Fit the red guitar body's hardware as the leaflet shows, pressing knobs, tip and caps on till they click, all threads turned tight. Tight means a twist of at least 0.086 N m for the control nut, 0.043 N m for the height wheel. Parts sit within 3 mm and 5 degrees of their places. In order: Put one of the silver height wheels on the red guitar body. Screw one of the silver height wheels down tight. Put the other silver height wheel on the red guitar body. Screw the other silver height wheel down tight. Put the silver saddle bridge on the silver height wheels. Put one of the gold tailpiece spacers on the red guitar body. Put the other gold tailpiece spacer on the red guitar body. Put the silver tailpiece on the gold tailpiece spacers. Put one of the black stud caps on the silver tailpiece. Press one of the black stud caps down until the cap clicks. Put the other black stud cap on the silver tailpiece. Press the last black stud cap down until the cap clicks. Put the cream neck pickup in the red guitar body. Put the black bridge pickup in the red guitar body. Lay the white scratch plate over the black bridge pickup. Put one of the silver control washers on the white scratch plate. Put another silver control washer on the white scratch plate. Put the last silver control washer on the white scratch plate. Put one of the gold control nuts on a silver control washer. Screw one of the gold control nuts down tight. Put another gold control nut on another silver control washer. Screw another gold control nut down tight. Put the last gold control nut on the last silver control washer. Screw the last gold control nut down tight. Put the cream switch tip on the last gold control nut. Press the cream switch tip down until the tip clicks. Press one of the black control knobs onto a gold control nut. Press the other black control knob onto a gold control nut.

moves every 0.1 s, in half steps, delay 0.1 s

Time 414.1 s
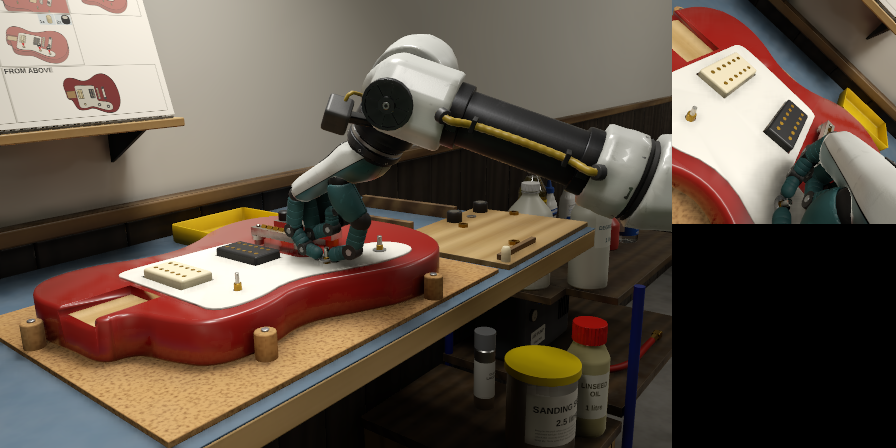C514 R499548415500600500420500560003t517533607i518558609m507544566r490542558l478541553e587521366

R502502498t500502498
R500500498
hold
hold
Rt500501499i500498499m500500501
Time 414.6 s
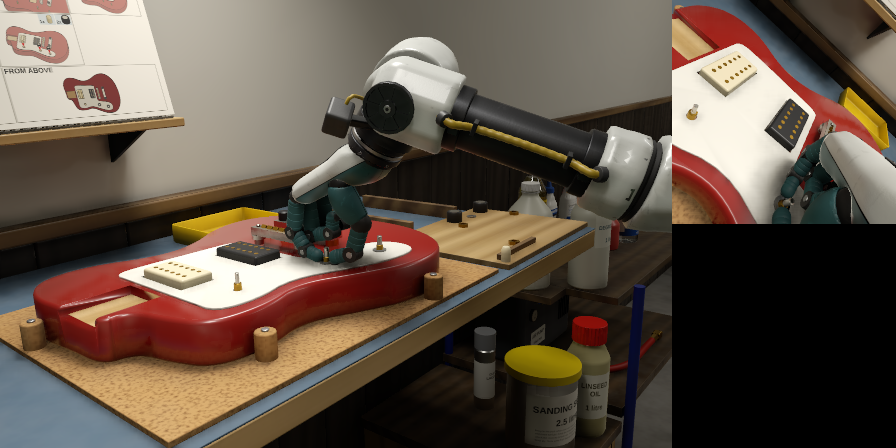C514 R499548415500600500420500560003t517533607i518558608m507544567r490542560l479540554e587521366

Rt500501500i500499500m500500501
Rt500498500i500502500m500500499
Rt500496500i499504500m500500499
Rt500494500i499508500m500500501r500500501l500500501
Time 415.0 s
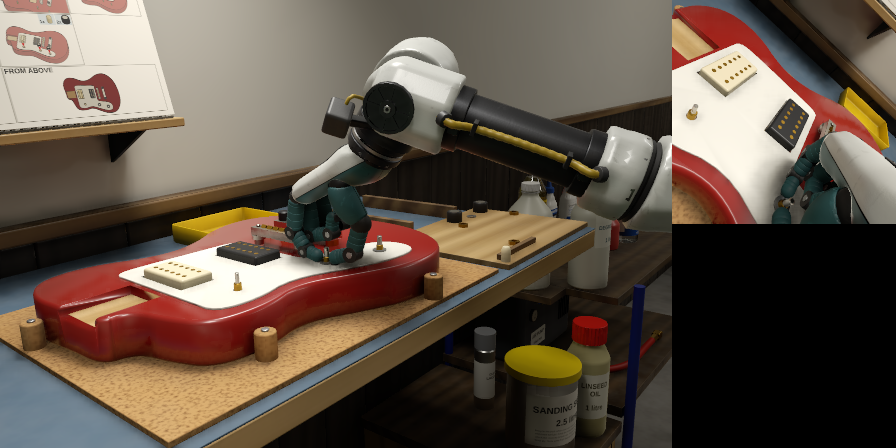C514 R499548415500600500420500560004t517532607i518558608m507544567r490542560l479540554e587521366

Rt500497500i499508500m500500504r500499503l500499502
Ri499507500m500500506r500499504l500498503
Rt500501500r500498503
R502494498m500500503r500499503l500500502
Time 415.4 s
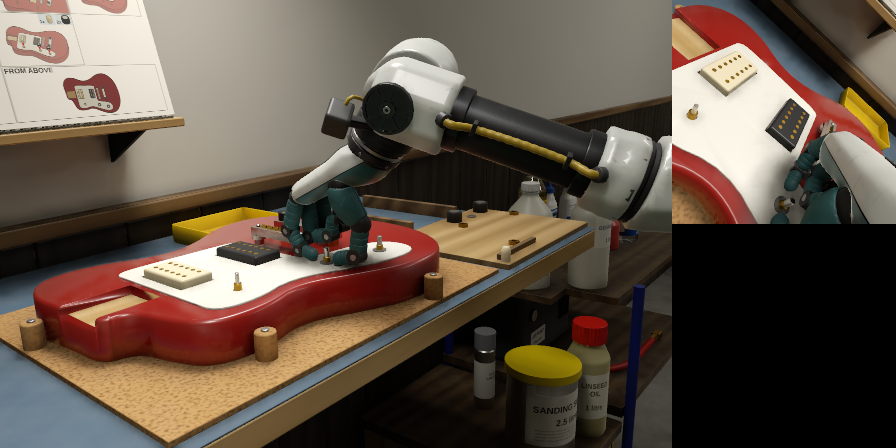C514 R499548415500600500420500560012t517528607i517567607m507543571r490541563l479539557e587521366

R502486498t500502499i500499500l500501502
R500474498t501504499i501496499m500500499r500501500l501501500
R500458498t501504499i501495499m500500497r500500497l501501497
R502450498t500499500i500500501m500500501r500500501l500500501
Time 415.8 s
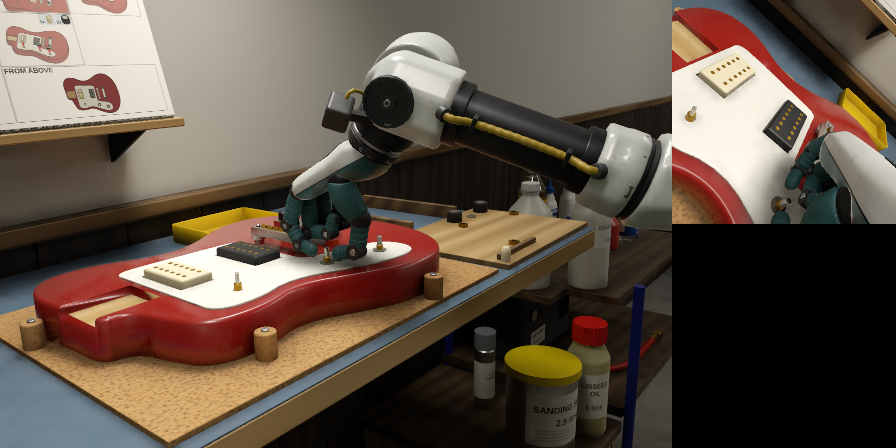C514 R499545415500600500420500560008t518531606i518565607m507544572r490540565l479539558e586521367

R504454502500502500500t500497501i500501501
R509466511500504500500r500500502l500500502
R517474524500506500500r500500501l500500501
R526478537500508500500
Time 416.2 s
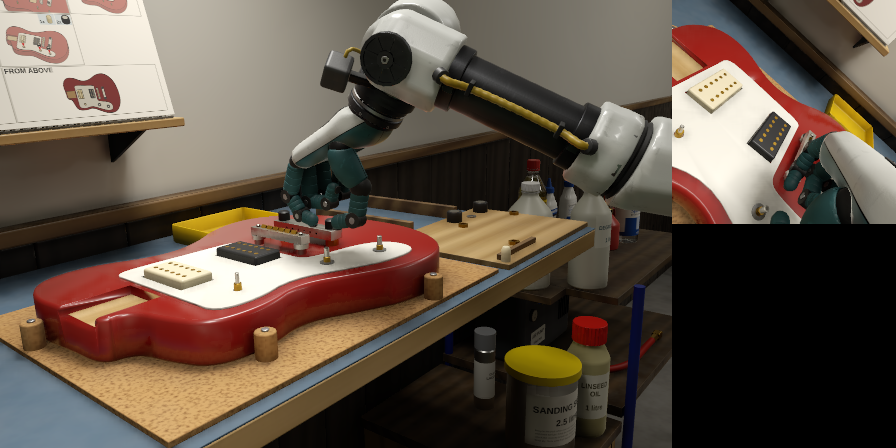C514 R500538417500600500421500561010t518529607i518565608m507543574r490540566l479539559e585520370

R536480553500510500500
R544484566500512500500
R553486579500514500500
R560488590500516500500
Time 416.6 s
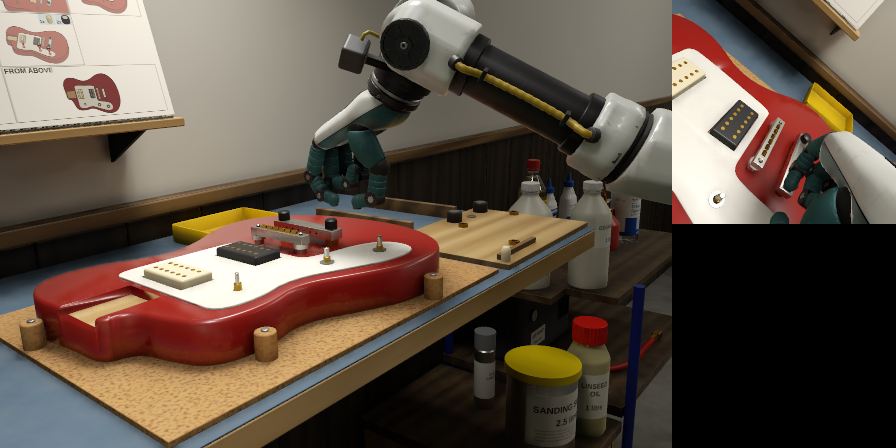C514 R508535429500600500426500567011t518529607i518565608m507543574r490540566l478539560e592520382

R561492594500516500500
R563494596500516500500
R563494596500516500500
R563494596502516500500
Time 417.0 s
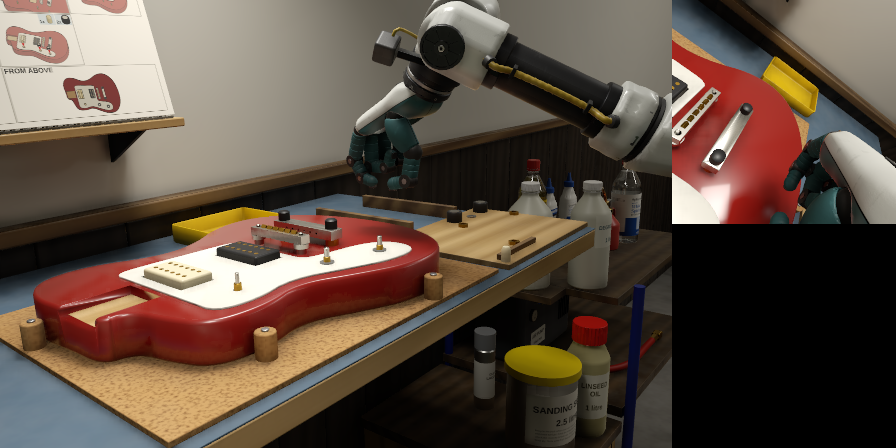C514 R520534449500600500434500575011t518529607i518565608m507543574r490540566l478539560e605515400

R561496594502516500500
R561496594500518500500
R561496594500518500500
R558496588502516500500
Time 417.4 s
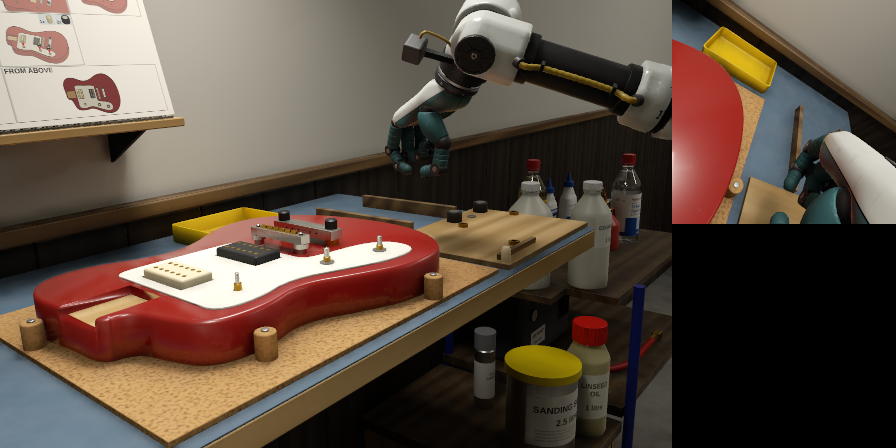C514 R533534469500600500444500583011t518529607i518565608m507543574r490540566l478539560e618506415

R553498581502514500500
R547500574500512500500
R544504568500512500500
R541508561502512500500
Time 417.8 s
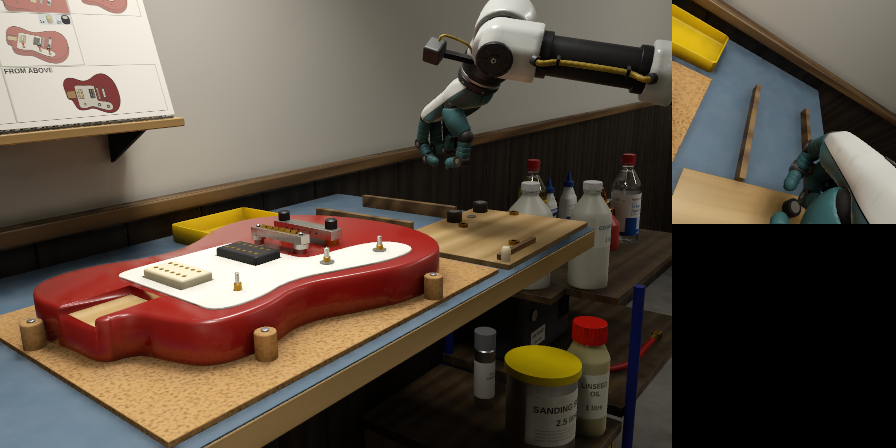C514 R544534486500600500452500588011t518529607i518565608m507543574r490540566l478539560e624498422

R538510555502510500500
R534512551500510500500
R531516546500510500500
R527520540502508500500
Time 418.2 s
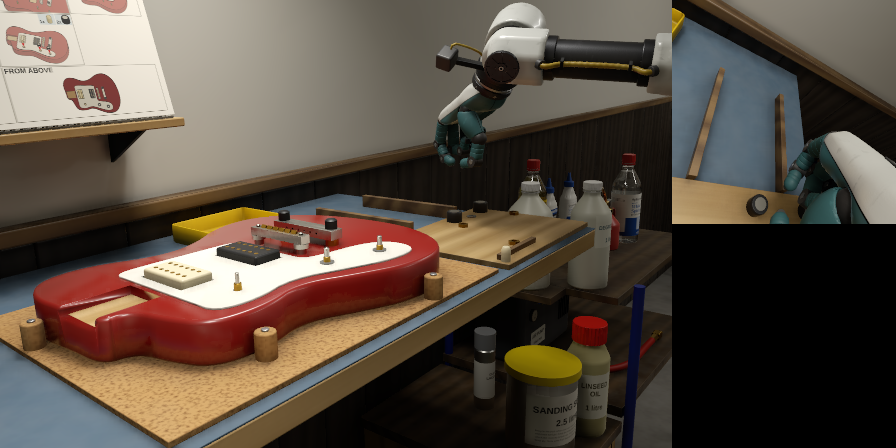C514 R552537498500600499459500591011t518529607i518565608m507543574r490540566l478539560e625495424

R522524533502508498500
R521526529502508498500
R515530524500506500500
R514532518500506500500
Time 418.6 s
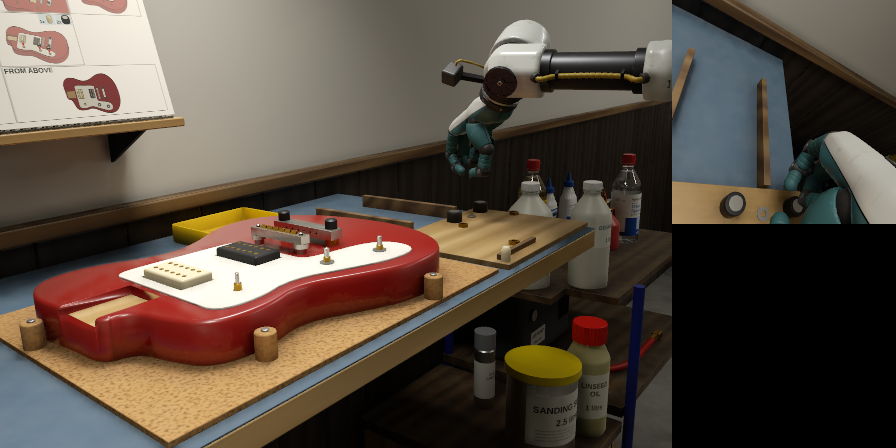C514 R556543505500600500464500593011t518529607i518565608m507543574r490540566l478539560e622496424

R509538511500506500500
R507536507502506500500
R504528500502506500500
R502516498
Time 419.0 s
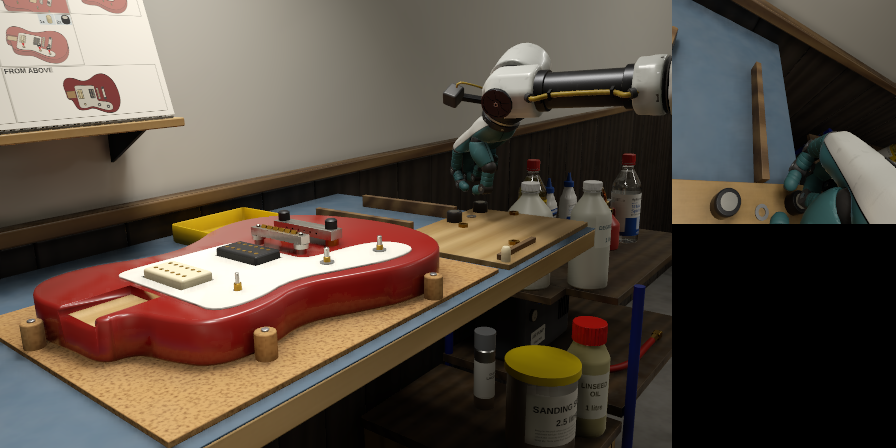C514 R558551508500600500467500595011t518529607i518565608m507543574r490540566l478539560e618498422

hold
hold
R500496496
hold
hold
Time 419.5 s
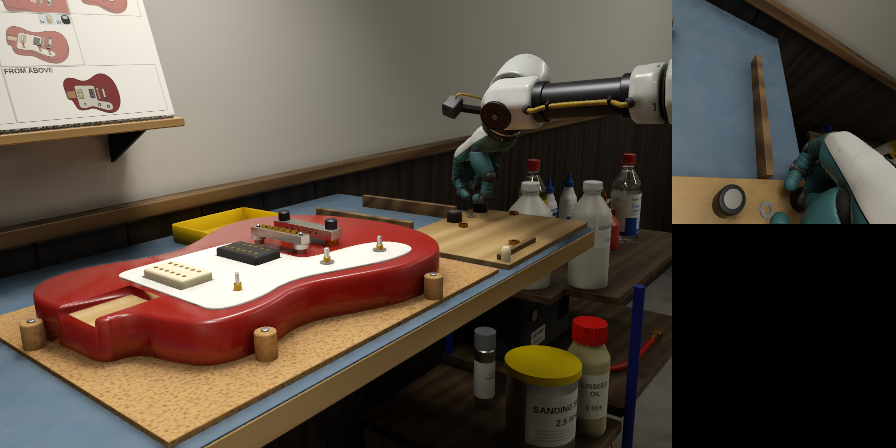C514 R558553508500600500469500595011t518529607i518565608m507543574r490540566l478539560e617499421

R500498498
R500500498
R499502496
R500504496
R500506496
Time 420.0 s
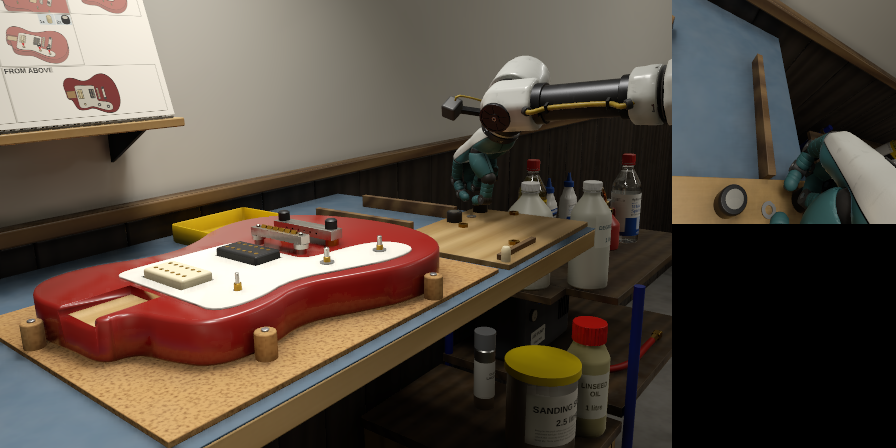C514 R558554508500600500468500595011t518529607i518565608m507543574r490540566l478539560e616499421

R500506498
R500506498
R500506496
R500506496
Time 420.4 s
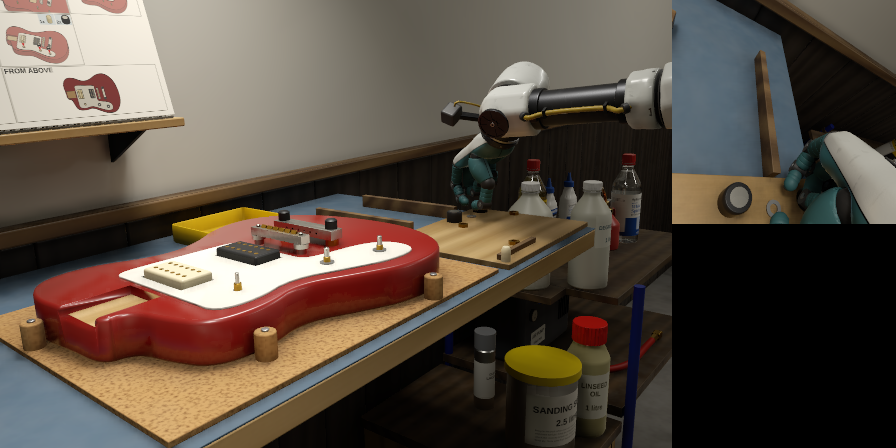C514 R558556508500600500469500595011t518529607i518565608m507543574r490540566l478539560e615500420

R500506496
R500506498
R502508496
R502508496
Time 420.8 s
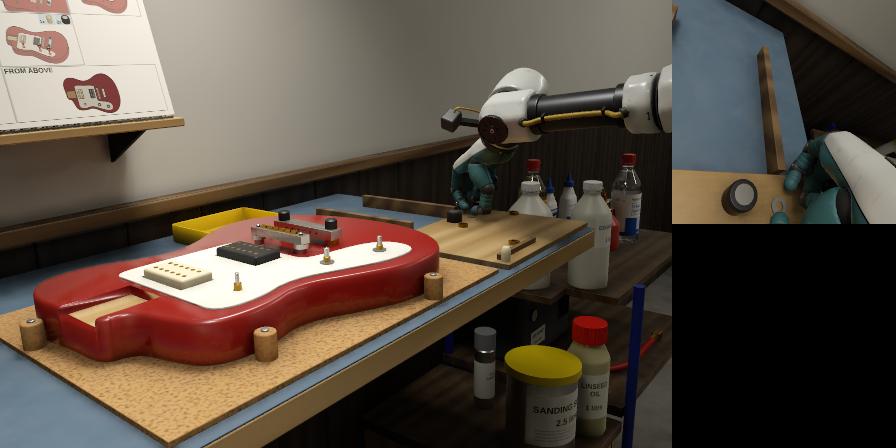C514 R558558508500600500469500595011t518529607i518565608m507543574r490540566l478539560e614500420

R502508496
R500506498
R500496496
Ri499500501
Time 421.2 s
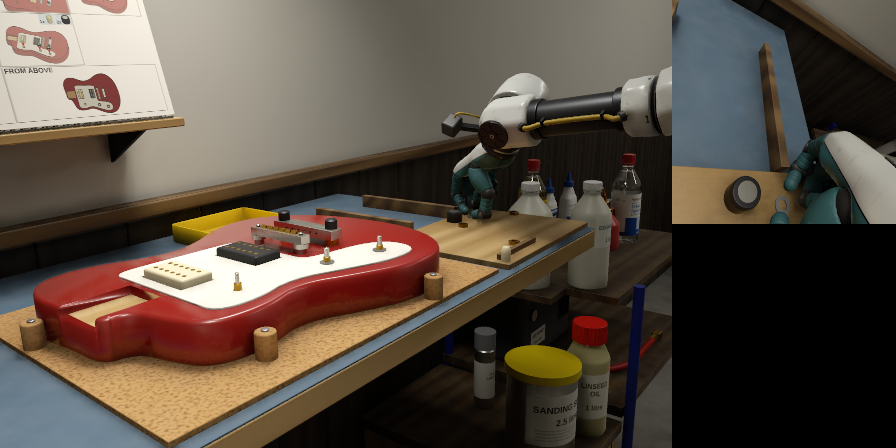C514 R558560508500600500468500595010t518529606i518565607m507543574r490540566l478539560e613501419

hold
hold
R502496496
Ri500501500
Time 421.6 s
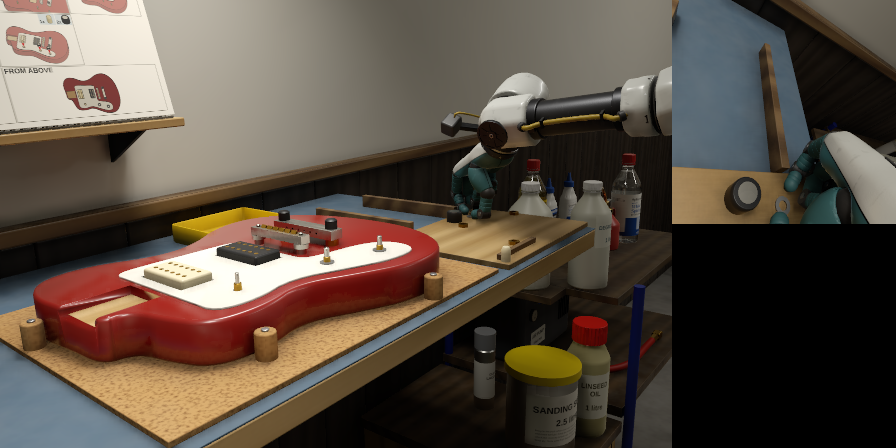C514 R558559508500600500468500595010t518529607i518565608m507543574r490540566l478539560e613501419

Rt500505500i501495500
hold
hold
Rt500502500i500495500
Ri500495500
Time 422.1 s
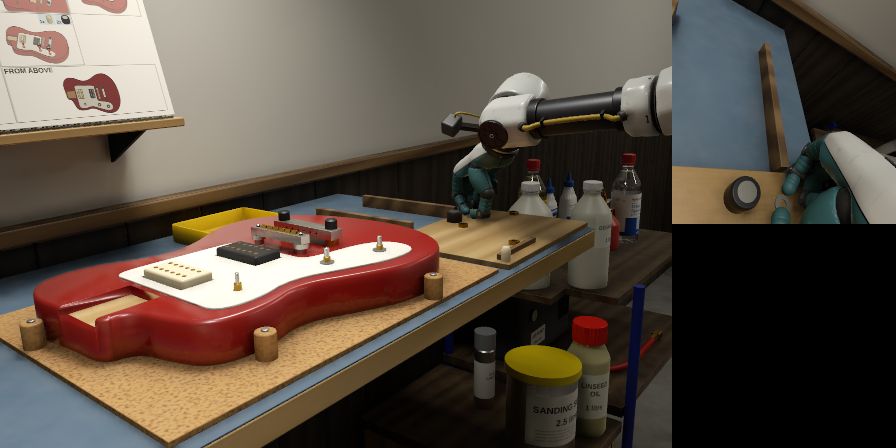C514 R558560508500600500469500595003t518533607i518560608m507543574r490540566l478539560e613501419

Rt500498500i500499500
Rt500501498i500498498m500500499r500500499l501500499
Rt500503498i500498498m500500497r500500497l501500497
R500498496t500504498i501496498
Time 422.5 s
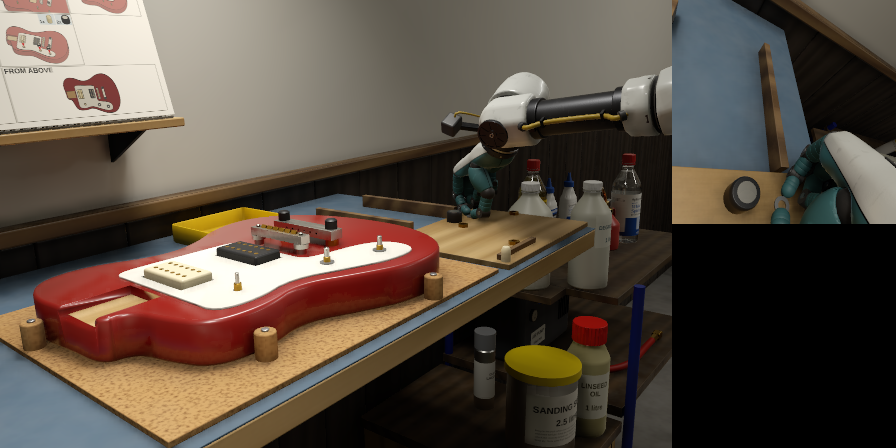C514 R558560508500600500469500595003t518532606i518558607m507543573r490540566l479539559e613501419

Rm500500497r500500497l501500497
Rm500500497r500500497l500500498
Rm500500497r500500497l500500498
Rm500500497r500500497l500500498
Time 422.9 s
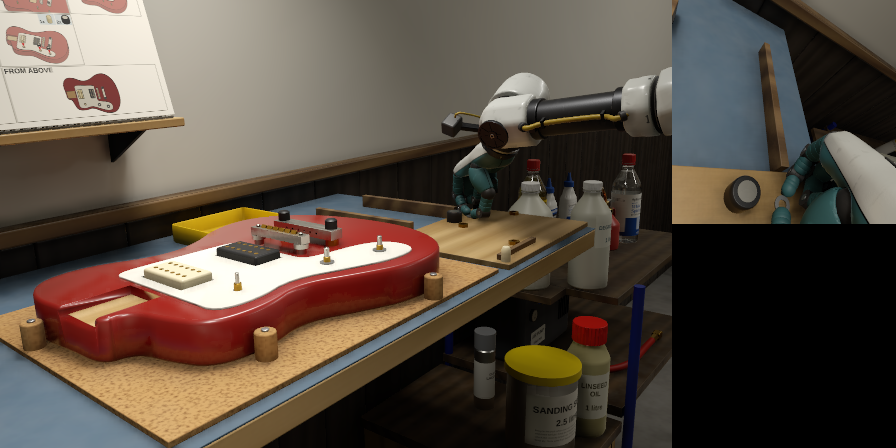C514 R558560508500600500469500595003t518533606i519559608m507544569r490540562l479539555e613501419

hold
R500492498m500500497r500501498l500501498
R500484498
R500468498
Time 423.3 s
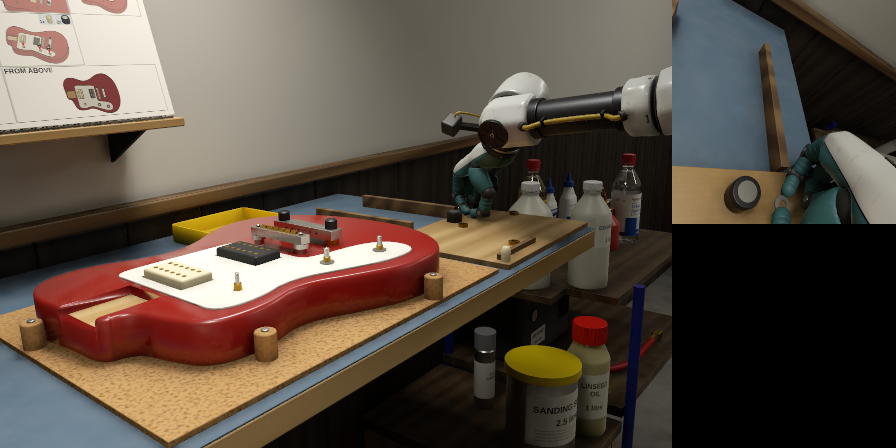C514 R558559508500600500469500595003t518533607i519559608m507544566r490540559l479540553e613501419

R500450496500498500500m500501499r499501499l500501499
R501442494500496500500
R499446492500492500500
R494452487500490500500
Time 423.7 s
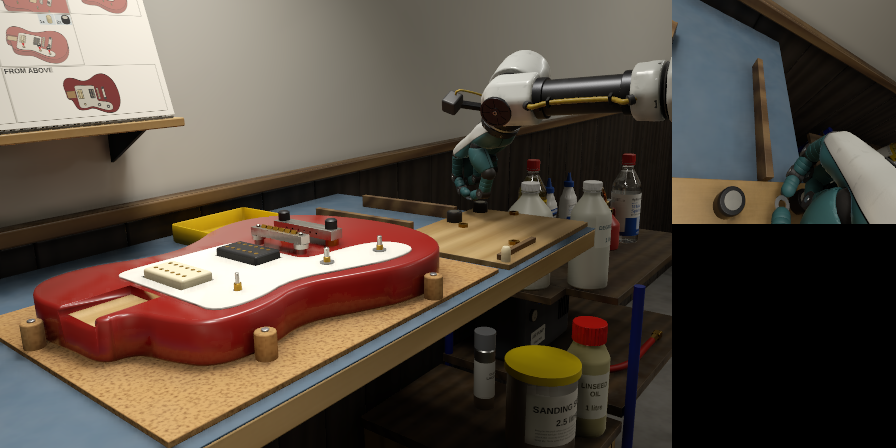C514 R558550508500600500467500594003t518533607i519558608m507544564r490541558l478541552e618499421

R490456483500490500500
R485458476500490500500
R483462472500488500500
R480466467498488500500
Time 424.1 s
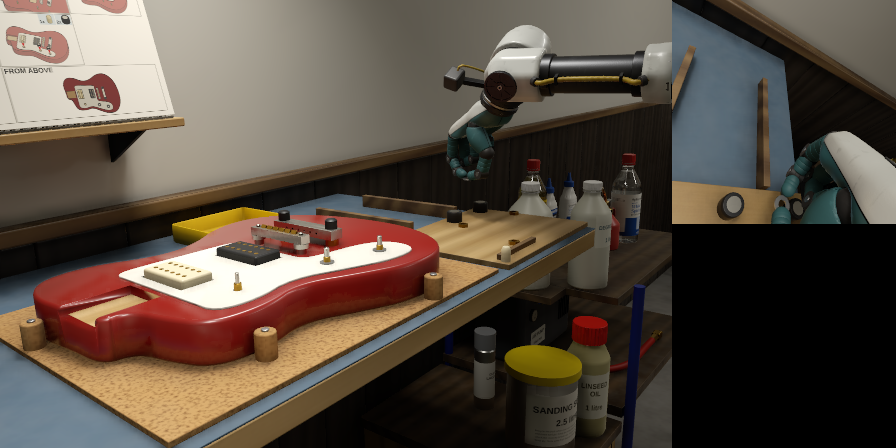C514 R555542503500600500459500591004t518533607i519558608m507545564r490541558l478541552e623496424

R476468463500488500500
R471472456500486500500
R468478450500486500500
R462480445498484500500
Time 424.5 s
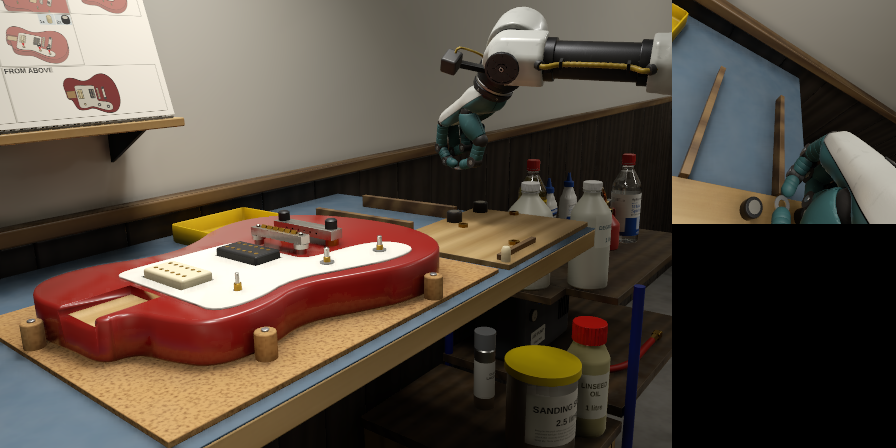C514 R549536495500600501450499587004t518533607i519558608m507545564r490541558l478541552e625496424

R461482441498484500500
R457484438500482500500
R454488432500480500500
R449492425500478500500
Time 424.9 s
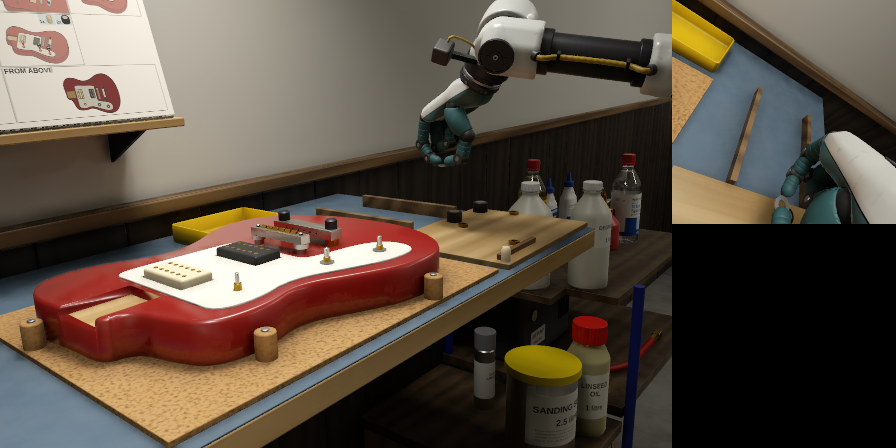C514 R540534483500600500440500580004t518533607i519558608m507545564r490541558l478541552e623499421

R443494419500478500500
R438498410500476500500
R435496405500474500500
R435496405498472500500
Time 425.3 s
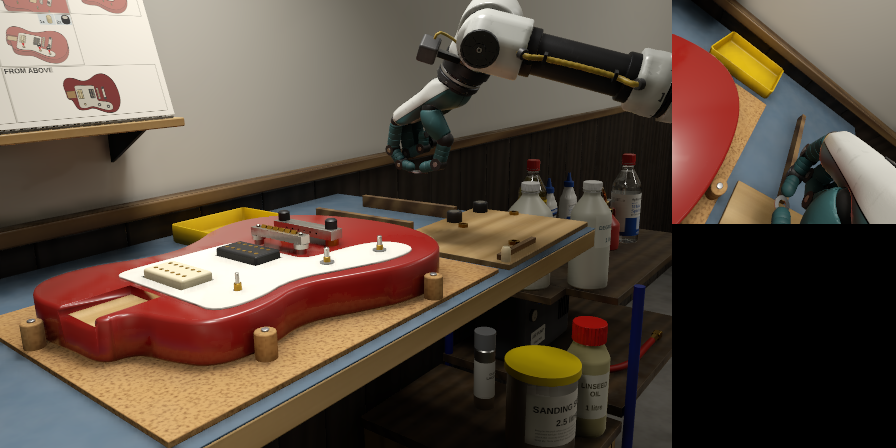C514 R527534466500600501427500568004t518533607i519558608m507545564r490541558l478541552e614508412

R435496405498472500500
R435498403500472500500
R435498403500474500500
R433496403500474502500
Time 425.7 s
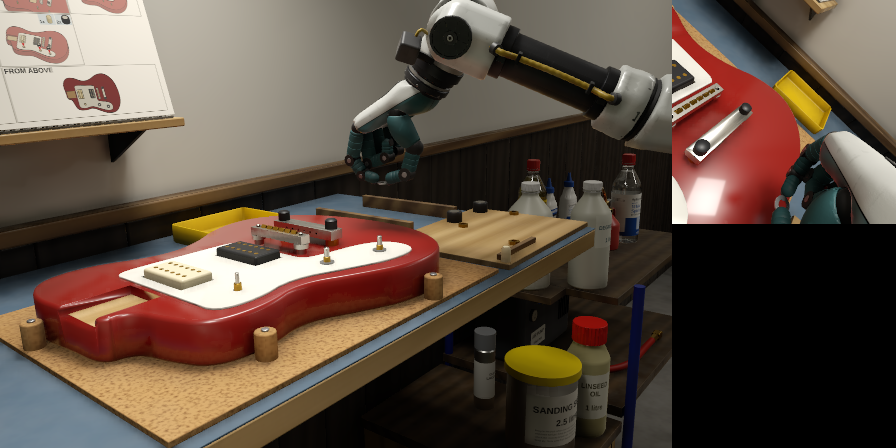C514 R514534446500600500415500553004t518533607i519558608m507545564r490541558l478541552e601514400

R433496403500474500500
R435498405500472500500
R435498403500472500500
R437498404500472500500
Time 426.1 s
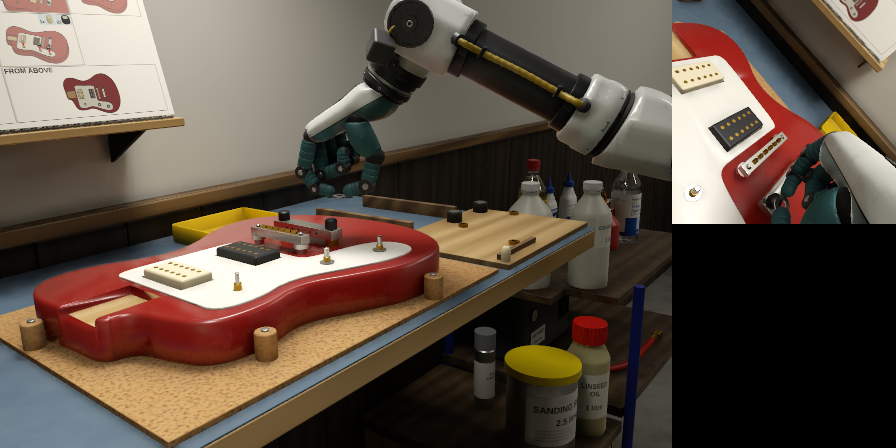C514 R500534427500600500406500535004t518533607i519558608m507545564r490541558l478541552e587516385

R435498403500474500500
R437502408500474502500
R440504410500476502500
R447506419500478500500
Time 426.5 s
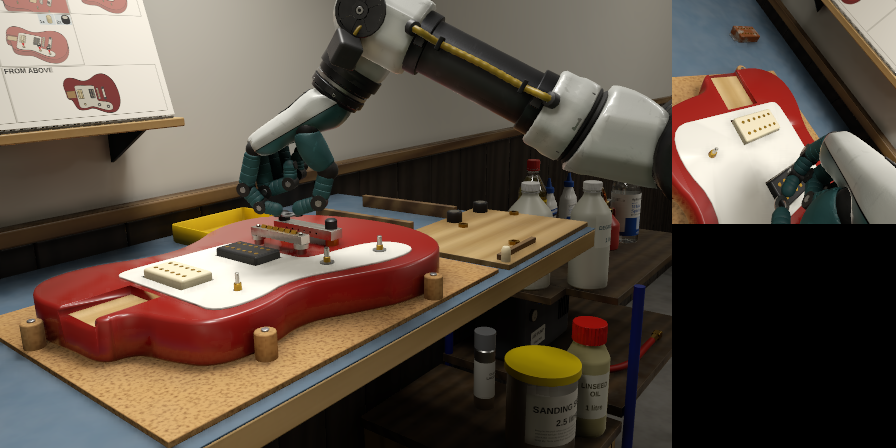C514 R486535408500600500401500517004t518533607i519558608m507545564r490541558l478541552e576514371

R456508432500480500500
R466512447500484500500
R477516461500488502500
R485516474500492502500
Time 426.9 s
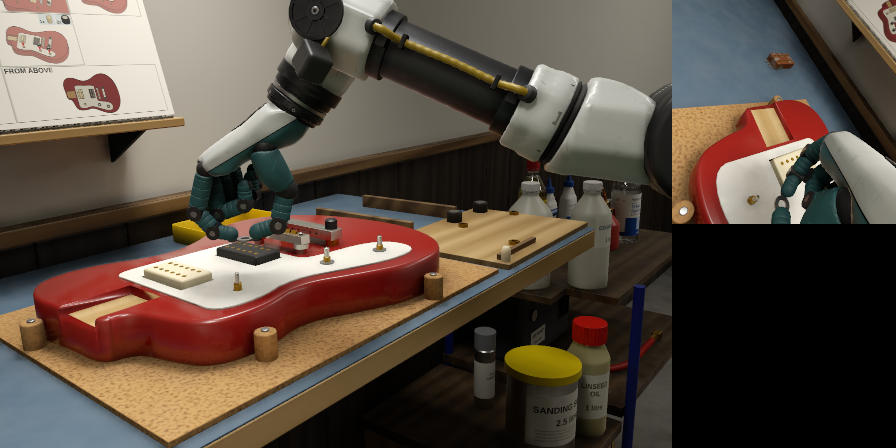C514 R478538397500600500400500505004t518533607i519558608m507545564r490541558l478541552e571511365

R494516485
R497508492500498500500
R500504496
hold
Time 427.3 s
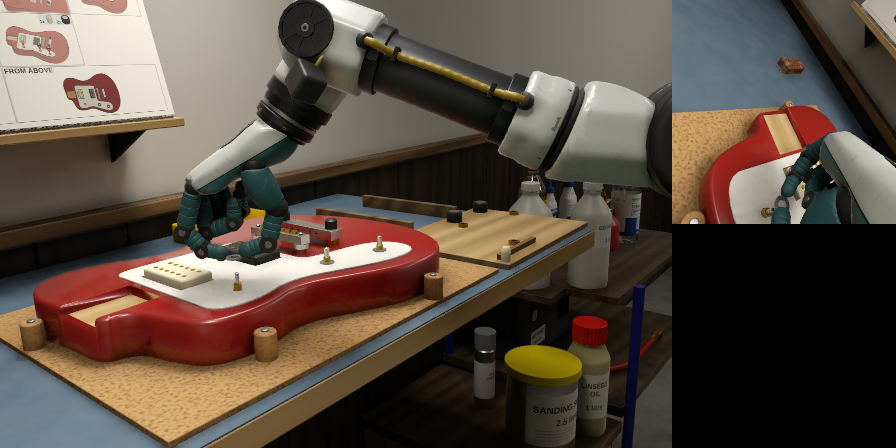C514 R477540395500600500400500503004t518533607i519558608m507545564r490541558l478541552e570511364

R502496498
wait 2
R502500496
R502504496
R504504499
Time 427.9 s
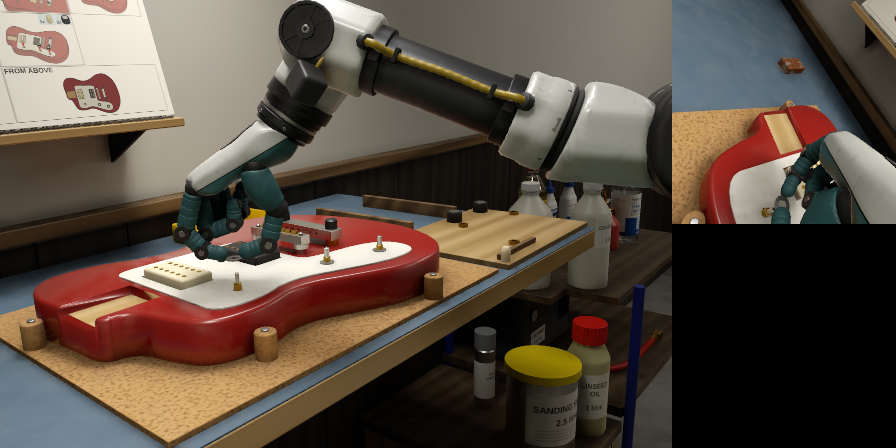C514 R477541395500600500400500503004t518533607i519558608m507545564r490541558l478541552e571511364

R504504499
R502504498
R502506498
R502506498
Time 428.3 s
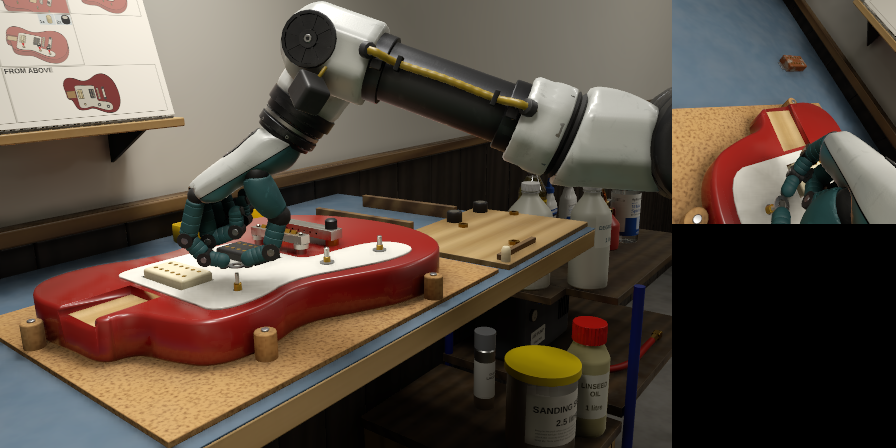C514 R477543396500600500400500503004t518533607i519558608m507545564r490541558l478541552e571512364

R502508498
R500508496
R500508496
R500508496
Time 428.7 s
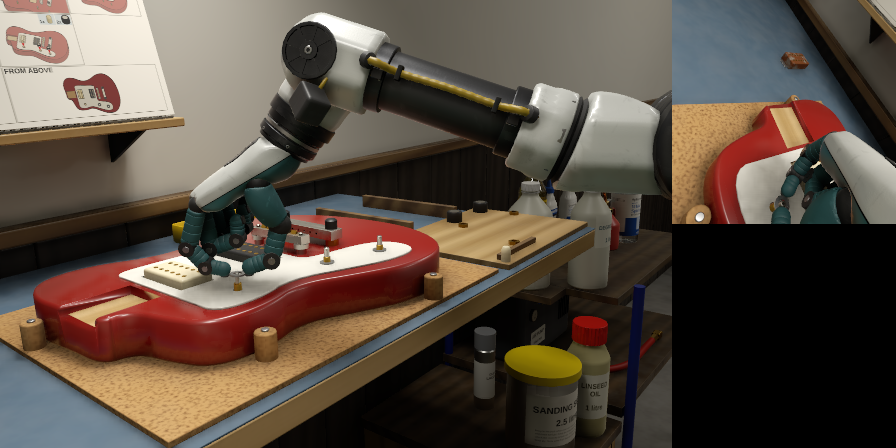C514 R477545396500600500400500503004t518533607i519558608m507545564r490541558l478541552e572512364

R502508498
R502508498
R502508498
R502508496
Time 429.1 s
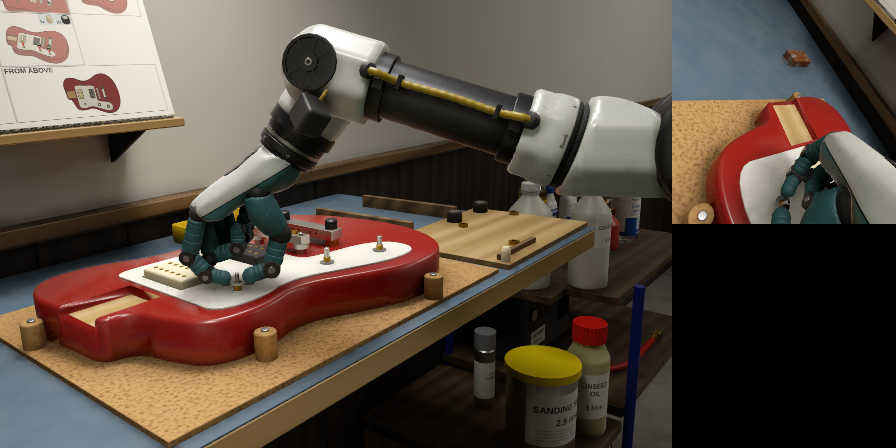C514 R477547396500600500400500503003t518533606i519559608m507545564r490541558l478541552e572512364

R502506496
hold
R500500496
hold
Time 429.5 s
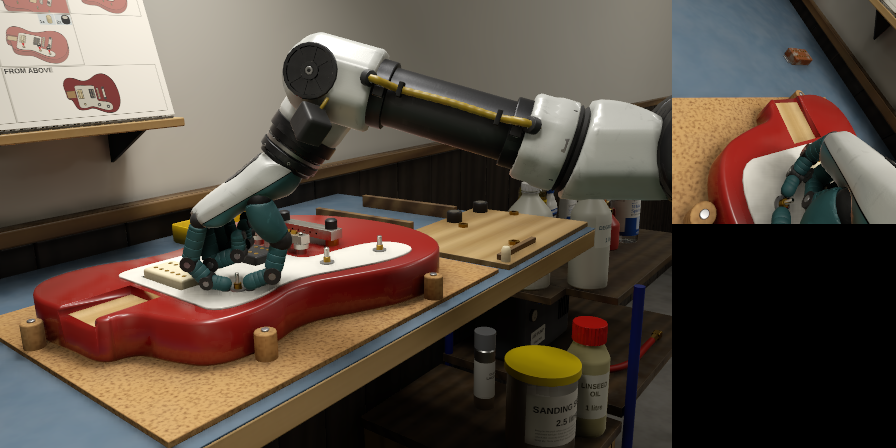C514 R477548396500600500400500503003t518533606i519558608m507545564r490541558l478541552e572512364

R500496498
hold
hold
hold
hold
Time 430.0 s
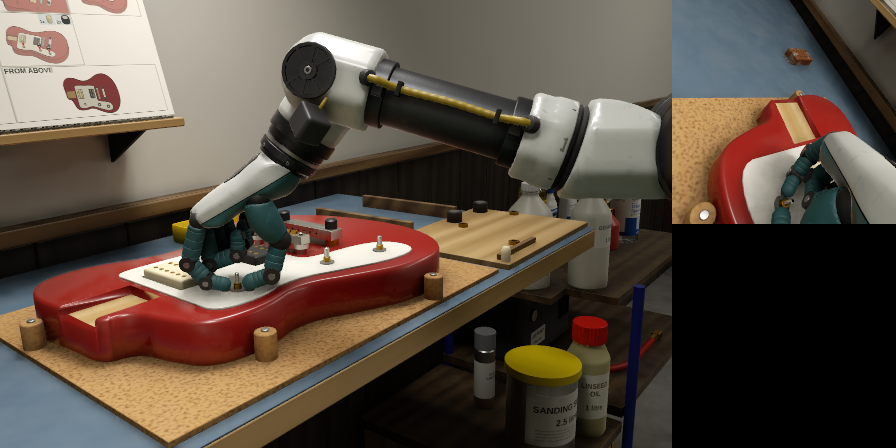C514 R477548396500600500400500503003t518533607i519558608m507545564r490541558l478541552e572512364

hold
R502496496t501503498r500501499
Rt500501499i500498499r500501500
Rt500499500i500501500r500499500
Rt500497501i500503500r500499500
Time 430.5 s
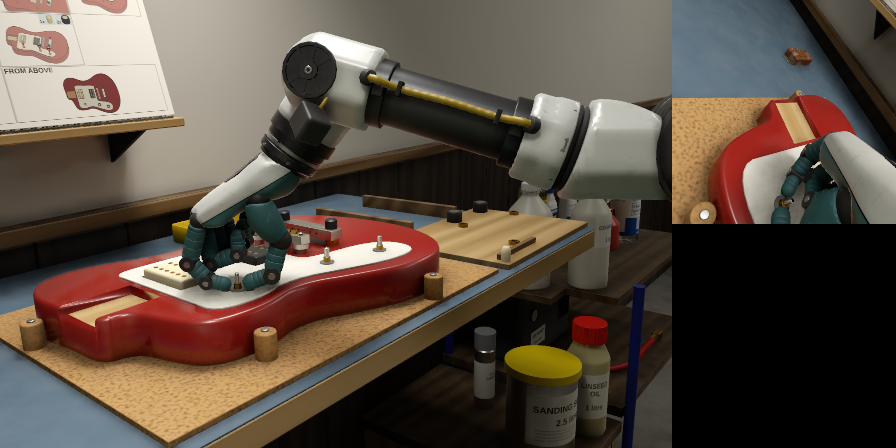C514 R477548396500600500400500503004t518533606i518559608m507545564r490542558l478541552e572512364

Rt500495501i500505500
Rt499497500i499505500m500499503r500500502l500499502
Rm500499505r500500504l501498502
Rt500500499m500499505l501498503
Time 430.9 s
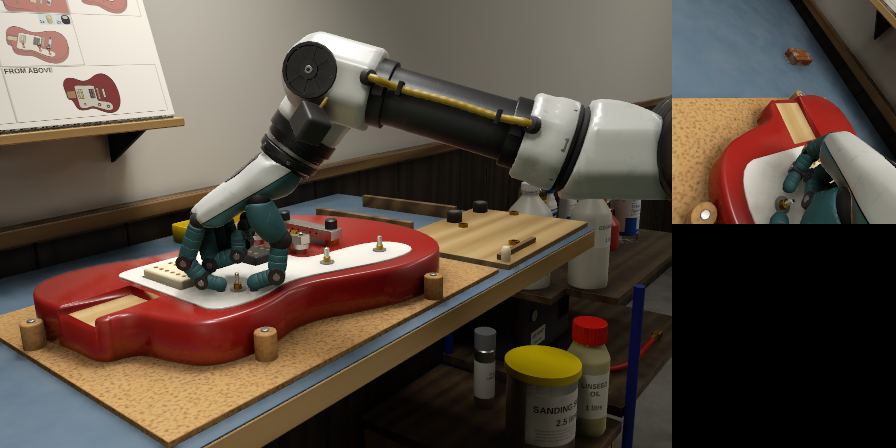C514 R477548395500600500400500503010t517529607i518564608m507544567r490541559l478540553e572512364

Ri500501500m500500505r500499504l501498503
R502492498l500500502
R502482498r500500502
R502468498m499500502r500500502l500500501
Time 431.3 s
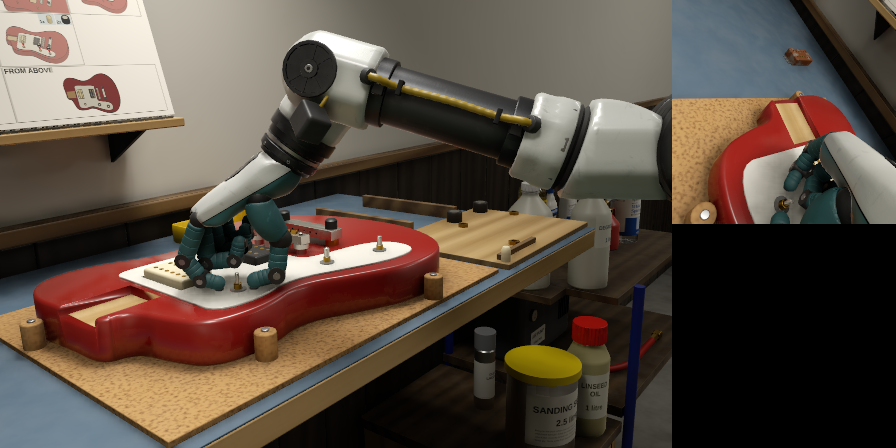C514 R477548395500600500400500503010t518529606i518565608m507543572r490540563l479539556e572512364

R500454498r500500502l500500502
R502452500r500500502
R506460503500502500500m500500501l501500502
R515470512500506500500
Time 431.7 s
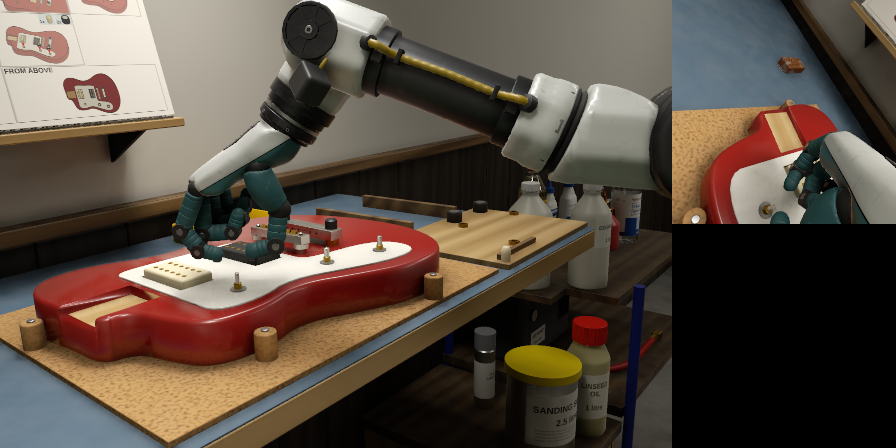C514 R478539396500600500400500504010t518529606i518565608m506543573r490540566l479539558e571511364

R523474523500508500500
R534480536500510500500
R543482548500514500500
R555486561500518500500
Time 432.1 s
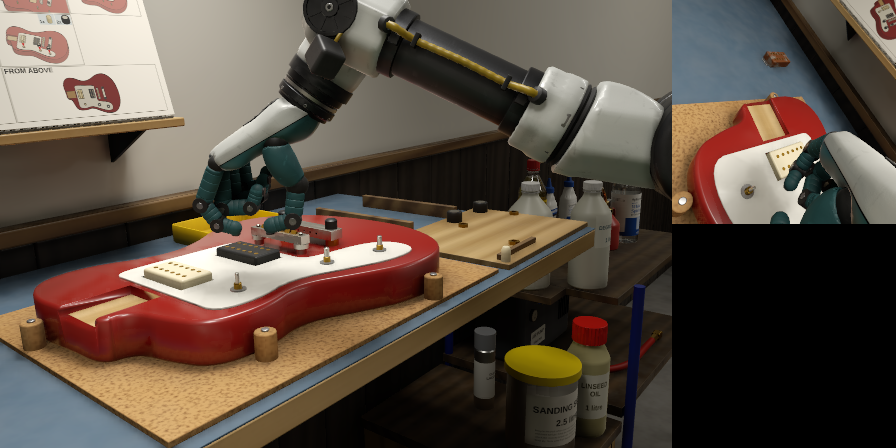C514 R484535403500600500401500511010t518529606i518565608m506543574r490540566l479539559e575514368

R564486572500520500500
R571490579500522498500
R573492581500522498500
R573494581500522500500
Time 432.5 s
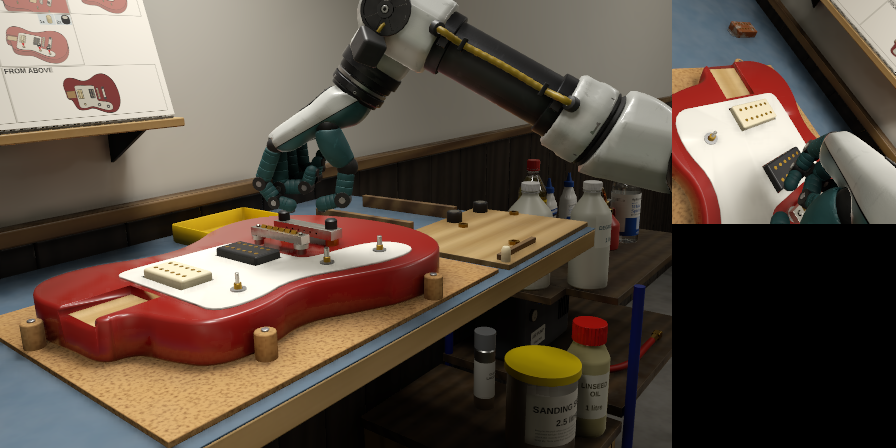C514 R498534419500600500403500526010t518529606i518565608m506543574r490540566l479539559e586517380

R574496584500522500500
R572496583500522500500
R574496584500524500500
R573496581500524500500
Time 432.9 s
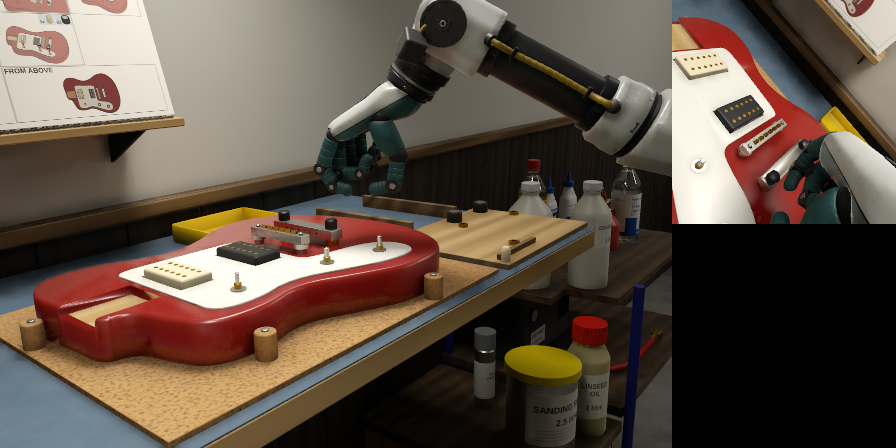C514 R511534435500600500408500539010t518529606i518565608m506543574r490540566l479539559e598518392

R574496584500522500500
R574496584500522500500
R574496584502522500500
R574496584502524500500
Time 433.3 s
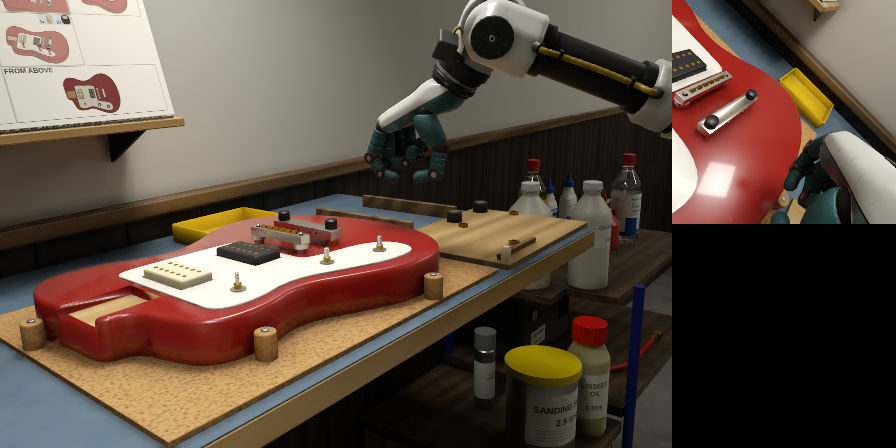C514 R529534454500600500417500556010t518529606i518565608m506543574r490540566l479539559e621509412

R572496583500524500500
R571496581500522500500
R572496583500522500500
R571496581500522500500
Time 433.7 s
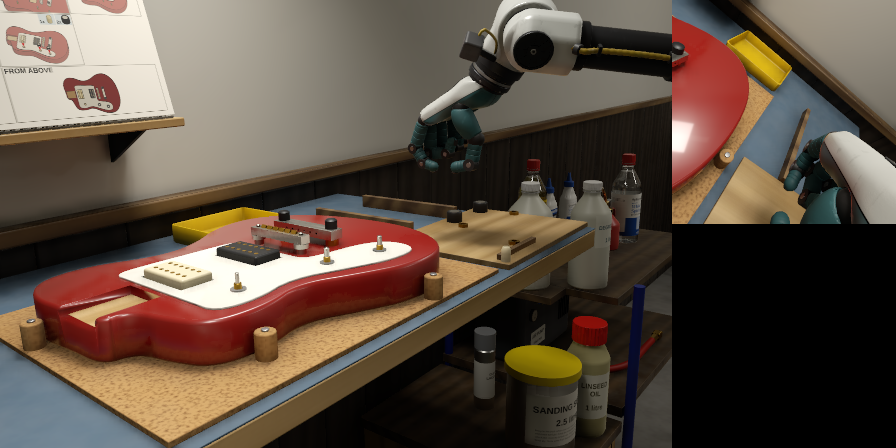C514 R542534470500600500426500567010t518529606i518565608m506543574r490540566l479539559e634497422

R569496579500522500500
R564498572500520500500
R558500568502518498500
R553502561502516498500
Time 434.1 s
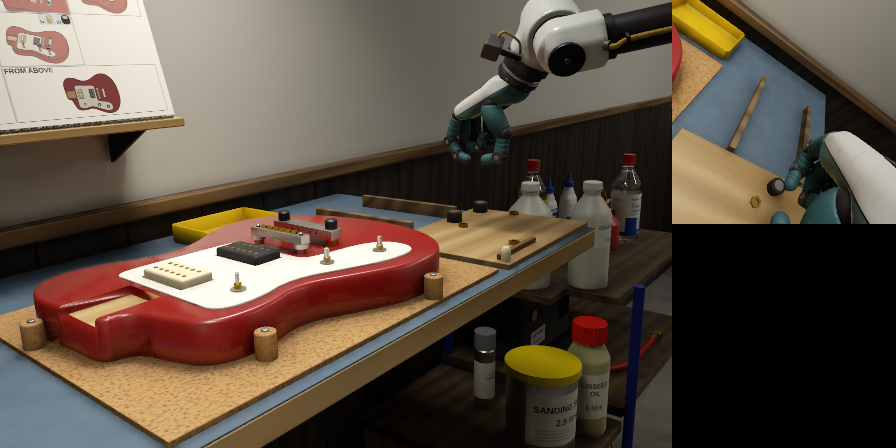C514 R557534488500600500438500578010t518529606i518565608m506543574r490540566l479539559e645471433

R550506554500516500500
R546508550500516500500
R543512546500514500500
R540514539500512500500
